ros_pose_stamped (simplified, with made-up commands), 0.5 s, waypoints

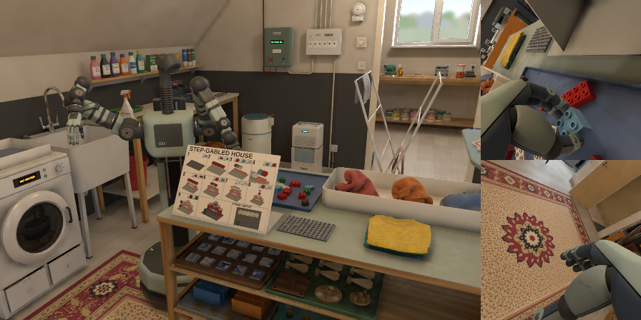R 435 -357 290, 0 0 -100, 100 0 0, 81, tips 13 -10 103, 18 89 104, 3 90 105, -11 90 102. L 462 343 68, -2 1 -100, -84 -55 1, 26, tips 13 -19 104, 20 -57 105, 5 -58 105, -8 -36 47. Base. Camera 2085 174 701, -94 10 -31, 11 99 -2
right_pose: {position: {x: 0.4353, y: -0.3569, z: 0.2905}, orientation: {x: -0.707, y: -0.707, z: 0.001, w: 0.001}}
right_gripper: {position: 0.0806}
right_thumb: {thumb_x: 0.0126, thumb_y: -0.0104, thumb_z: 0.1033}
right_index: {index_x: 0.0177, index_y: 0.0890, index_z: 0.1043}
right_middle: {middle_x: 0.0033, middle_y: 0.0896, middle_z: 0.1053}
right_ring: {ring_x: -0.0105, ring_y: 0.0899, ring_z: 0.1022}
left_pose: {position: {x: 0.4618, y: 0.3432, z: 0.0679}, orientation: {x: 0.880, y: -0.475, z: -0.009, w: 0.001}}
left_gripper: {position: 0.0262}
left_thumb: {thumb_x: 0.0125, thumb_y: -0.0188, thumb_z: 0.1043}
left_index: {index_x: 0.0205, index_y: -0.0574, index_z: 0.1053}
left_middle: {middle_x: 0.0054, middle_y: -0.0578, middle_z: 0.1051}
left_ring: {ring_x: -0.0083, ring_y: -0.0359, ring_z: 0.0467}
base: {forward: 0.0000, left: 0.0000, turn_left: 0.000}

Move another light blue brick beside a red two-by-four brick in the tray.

right_pose: {position: {x: 0.4355, y: -0.3562, z: 0.2906}, orientation: {x: -0.707, y: -0.707, z: 0.001, w: 0.000}}
left_pose: {position: {x: 0.4647, y: 0.3301, z: 0.0551}, orientation: {x: 0.874, y: -0.485, z: -0.008, w: 0.004}}
left_gripper: {position: 0.0113}
left_thumb: {thumb_x: 0.0149, thumb_y: -0.0386, thumb_z: 0.0985}
left_index: {index_x: 0.0190, index_y: -0.0469, index_z: 0.1024}
left_middle: {middle_x: 0.0046, middle_y: -0.0482, middle_z: 0.1014}
left_ring: {ring_x: -0.0082, ring_y: -0.0360, ring_z: 0.0467}
base: {forward: 0.0002, left: 0.0000, turn_left: -0.001}
